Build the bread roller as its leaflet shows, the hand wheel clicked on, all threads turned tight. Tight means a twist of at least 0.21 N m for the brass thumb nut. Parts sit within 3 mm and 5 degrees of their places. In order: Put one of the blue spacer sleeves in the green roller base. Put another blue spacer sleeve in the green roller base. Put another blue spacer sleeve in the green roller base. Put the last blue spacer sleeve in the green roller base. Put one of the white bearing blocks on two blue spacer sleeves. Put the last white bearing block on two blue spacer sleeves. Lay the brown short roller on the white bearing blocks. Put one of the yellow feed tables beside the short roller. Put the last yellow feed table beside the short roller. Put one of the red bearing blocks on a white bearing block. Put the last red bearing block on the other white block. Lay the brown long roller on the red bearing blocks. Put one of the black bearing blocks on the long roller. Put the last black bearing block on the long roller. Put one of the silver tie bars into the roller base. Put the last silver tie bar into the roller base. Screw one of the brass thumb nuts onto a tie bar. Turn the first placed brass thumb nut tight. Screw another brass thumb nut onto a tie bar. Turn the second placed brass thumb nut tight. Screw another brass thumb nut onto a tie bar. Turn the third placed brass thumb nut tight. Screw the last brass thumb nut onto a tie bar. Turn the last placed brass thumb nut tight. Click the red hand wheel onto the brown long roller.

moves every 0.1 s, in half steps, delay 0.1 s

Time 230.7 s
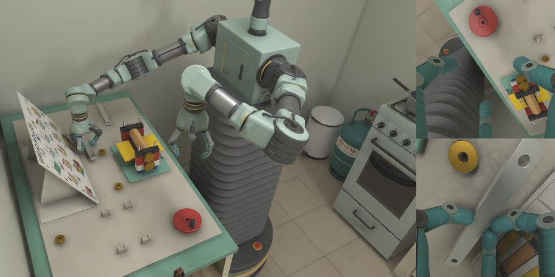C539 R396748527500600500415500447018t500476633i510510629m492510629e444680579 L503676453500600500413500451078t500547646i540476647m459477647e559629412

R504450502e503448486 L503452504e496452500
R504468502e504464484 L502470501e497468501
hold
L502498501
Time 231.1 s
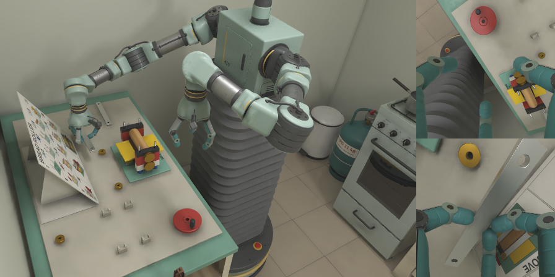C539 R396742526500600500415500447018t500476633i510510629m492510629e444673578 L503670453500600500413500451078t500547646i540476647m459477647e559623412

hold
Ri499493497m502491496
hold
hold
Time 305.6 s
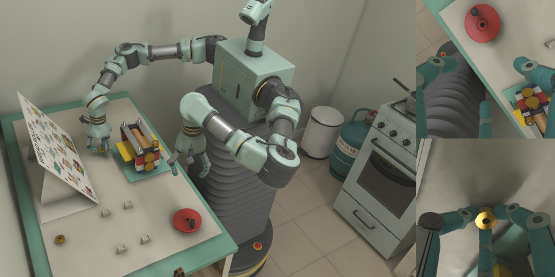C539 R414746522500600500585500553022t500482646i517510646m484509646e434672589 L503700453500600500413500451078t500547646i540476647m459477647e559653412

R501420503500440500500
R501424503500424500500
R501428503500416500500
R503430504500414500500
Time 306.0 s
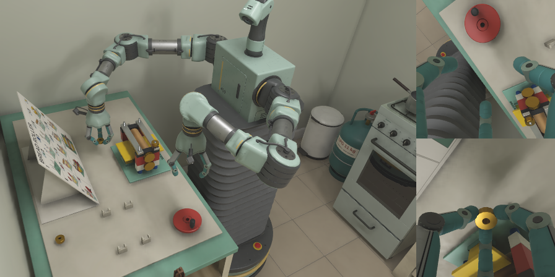C539 R414734522500600500561500579022t500482646i517510646m484509646e434662590 L503700453500600500413500451078t500547646i540476647m459477647e559653412

R504430502500414500500
R504432502500414500500
R505434503500414500500
R509438505500412500500
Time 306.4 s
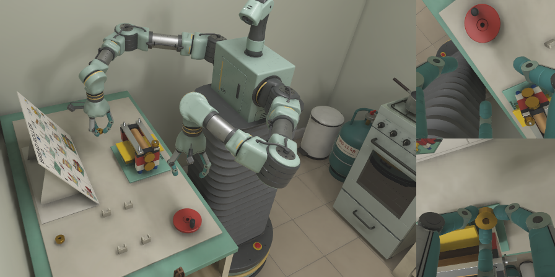C539 R414722522500600500513500599022t500482646i517510646m484509646e434652590 L503700453500600500413500451078t500547646i540476647m459477647e559653412

R514442507500412500500
R520450510500414500500
R529458513500414500500
R536466517498414499500
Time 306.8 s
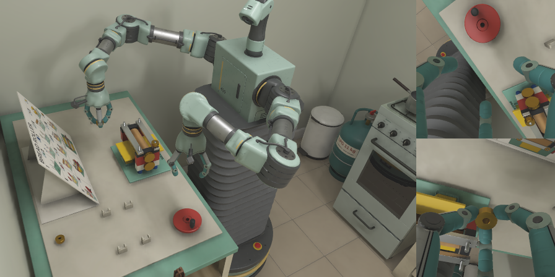C539 R417713523500600500460500592022t500482646i517510646m484509646e435645592 L503700453500600500413500451078t500547646i540476647m459477647e559653412

R545474521498412499500
R551482524500414500500
R557486525500414500500
R560490527500414500500
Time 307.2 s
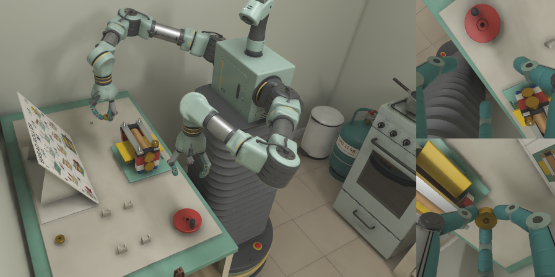C539 R425709527500600499418501558022t500482646i517510646m484509646e436641597 L503700453500600500413500451078t500547646i540476647m459477647e559653412

R560496527500416500500
R557502525500424500500
R542516519500446500500
R524530510500468500500
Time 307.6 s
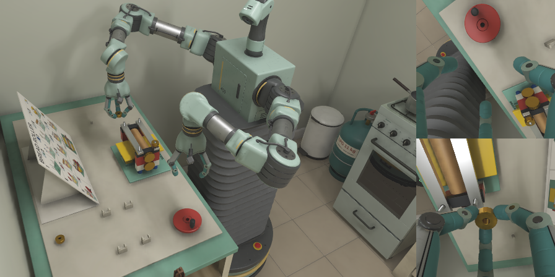C539 R436709531500600499400500508022t500482646i517510646m484509646e437639602 L503700453500600500413500451078t500547646i540476647m459477647e559653412

R511528506
Rt500510495i487493494
hold
hold
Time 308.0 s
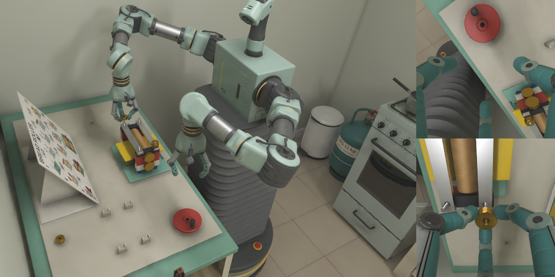C539 R437713532500600499400500502022t500482646i517510646m484509646e436641602 L503700453500600500413500451078t500547646i540476647m459477647e559653412

hold
R502500501
R501504503502500501500
R501508503
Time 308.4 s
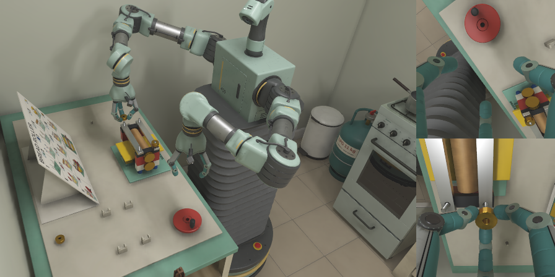C539 R437713532500600499400500502022t500482646i517510646m484509646e436642602 L503700453500600500413500451078t500547646i540476647m459477647e559653412

R503508504504500502500
R504508502
R504508502
R504510502
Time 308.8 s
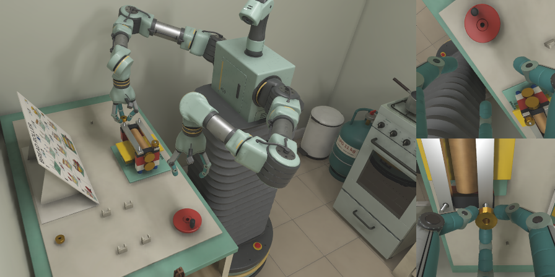C539 R437715532499600501400499502022t500482646i517510646m484509646e436642601 L503700453500600500413500451078t500547646i540476647m459477647e559653412

R502510501
R502510501
R501510503
R501510503
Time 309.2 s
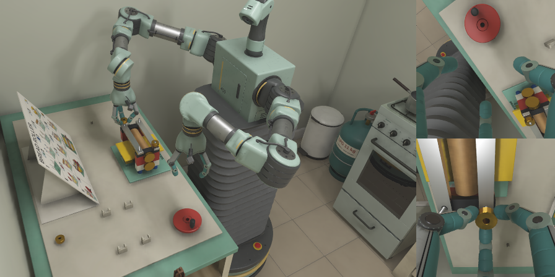C539 R437717532499600501400499502022t500482646i517510646m484509646e436644601 L503700453500600500413500451078t500547646i540476647m459477647e559653412

R501510503
R502510501
R502510501
R504506502
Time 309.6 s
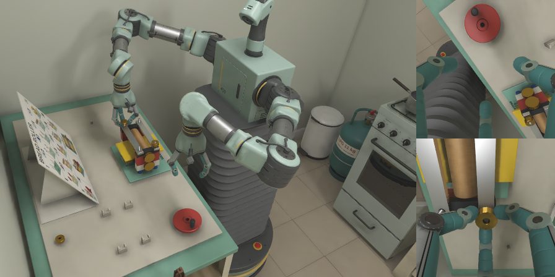C539 R437720532499600501400499502022t500482646i517510646m484509646e435645600 L503700453500600500413500451078t500547646i540476647m459477647e559653412

R504502502
R502498501
hold
hold
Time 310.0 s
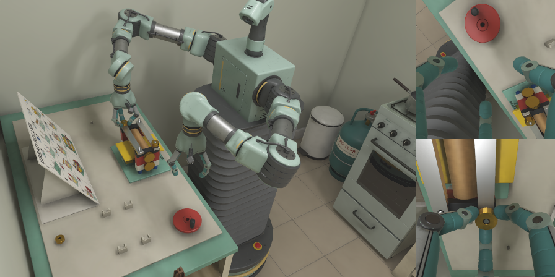C539 R437720532499600501400499502021t500482646i517510646m484509646e435645601 L503700453500600500413500451078t500547646i540476647m459477647e559653412

hold
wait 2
R504498502499544502500
R504498502499590502500
R502498501499622502500
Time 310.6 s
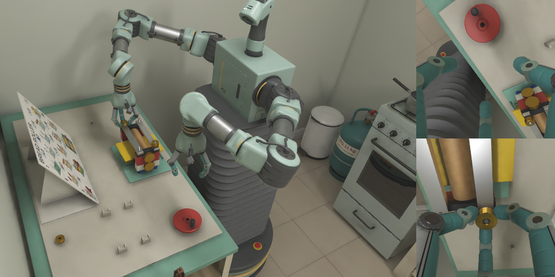C539 R437720532499600501403499525021t500482646i517510646m484509646e435646601 L503700453500600500413500451078t500547646i540476647m459477647e559653412

R502498501499630502500
R502498501499632502500
R501498503499632502500
R501498503499632502500
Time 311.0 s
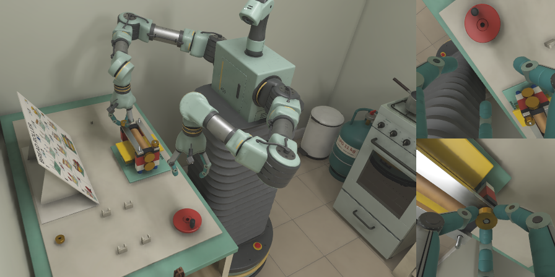C539 R437720532499600501451499587021t500482646i518509646m484509646e435650601 L503700453500600500413500451078t500547646i540476647m459477647e559653412

R501498503499632502500
R501498503499632502500
R501498503499630502500
R501498503499630502500
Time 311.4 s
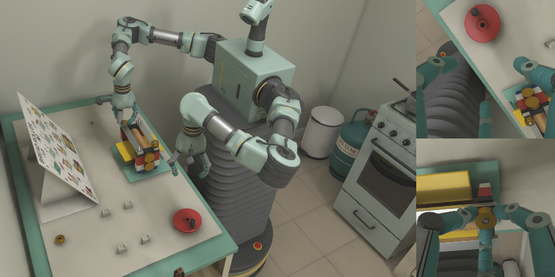C539 R437720532499600501539499592022t500482646i517509646m484509646e434654602 L503700453500600500413500451078t500547646i540476647m459477647e559653412

R501498503499632502500
R500498504499632502500
R500498504499632502500
R502498505499632502500
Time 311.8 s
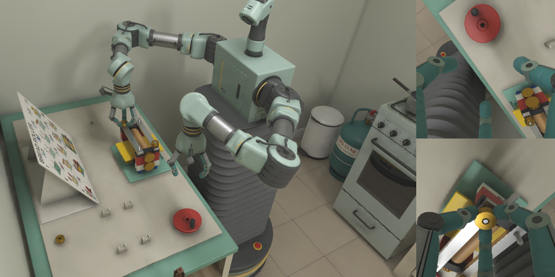C539 R437720532499600501590500544022t500481646i517509646m484509646e434659602 L503700453500600500413500451078t500547646i540476647m459477647e559653412

R503498504499632502500
R503498504500632500500
R503498504500630500500
R503498504500630500500
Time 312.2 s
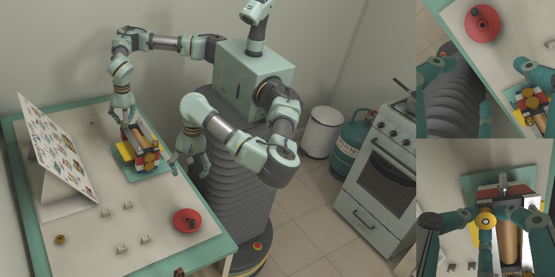C539 R437720532500600501594500465022t500482646i517509646m484509646e434664602 L503700453500600500413500451078t500547646i540476647m459477647e559653412

R504498505499630502500
R504498505499632502500
R504498505499632502500
R504498505500632500500
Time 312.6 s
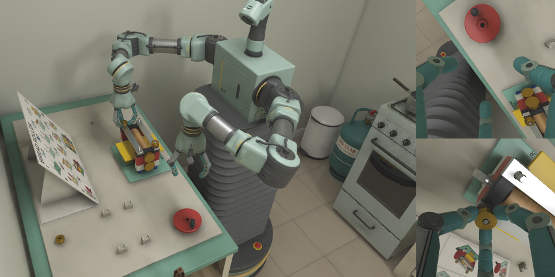C539 R437720532499600500539501408022t500482646i517510646m484509646e434670602 L503700453500600500413500451078t500547646i540476647m459477647e559653412

R504498505500624500500
R505498503500586500500
hold
Ri488492493m513491493
